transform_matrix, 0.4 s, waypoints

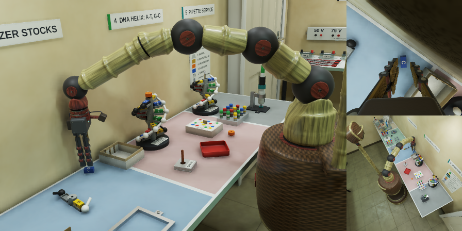R 819 142 60, 3 -4 -100, 28 -96 5, 31. Base. Camera 230 1060 603, 24 -90 -35, -97 -24 -5
matrix: 0.958 0.284 0.030 0.819 0.285 -0.957 -0.044 0.142 0.016 0.051 -0.999 0.060; gripper: 0.031
base: 0.000 0.000 0.000

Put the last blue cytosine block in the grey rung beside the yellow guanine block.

matrix: 0.956 0.293 0.029 0.819 0.294 -0.955 -0.045 0.143 0.014 0.052 -0.999 0.030
